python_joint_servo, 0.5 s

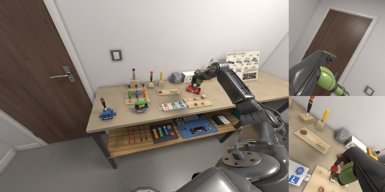R joints 30 70 -3 77 61 -75 5, 482 -612 991, 1 0 -100, 95 -30 1, 9, tips 15 30 124, 16 61 126, 7 45 63, -10 42 56, -22 42 51. L joints 41 72 10 142 48 -69 112, 412 272 1335, 78 -61 -16, -61 -68 -41, 96, tips 15 12 123, 21 -106 124, 4 -106 125, -13 -107 122, -28 -104 102. Torso joints 409. Base. Head -25 39. Camera 99 -37 1389, 71 -32 -63, -42 -91 0
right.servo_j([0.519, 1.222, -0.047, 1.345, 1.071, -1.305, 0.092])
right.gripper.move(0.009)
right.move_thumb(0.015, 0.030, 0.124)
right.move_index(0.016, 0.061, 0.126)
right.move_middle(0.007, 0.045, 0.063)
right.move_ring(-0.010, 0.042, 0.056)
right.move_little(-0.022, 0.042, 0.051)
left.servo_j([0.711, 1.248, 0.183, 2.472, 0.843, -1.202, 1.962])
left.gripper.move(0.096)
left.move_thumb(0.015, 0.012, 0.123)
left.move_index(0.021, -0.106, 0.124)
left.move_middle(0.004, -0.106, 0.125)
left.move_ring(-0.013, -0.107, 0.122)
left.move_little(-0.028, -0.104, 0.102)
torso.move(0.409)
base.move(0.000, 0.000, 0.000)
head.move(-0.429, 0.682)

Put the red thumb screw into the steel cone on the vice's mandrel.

right.servo_j([0.681, 1.123, -0.164, 1.564, 1.123, -1.443, 0.066])
right.gripper.move(0.000)
right.move_thumb(0.017, 0.047, 0.119)
right.move_index(0.019, 0.044, 0.119)
right.move_ring(-0.011, 0.043, 0.056)
right.move_little(-0.021, 0.041, 0.051)
left.servo_j([0.721, 1.252, 0.176, 2.469, 0.846, -1.202, 1.964])
torso.move(0.408)
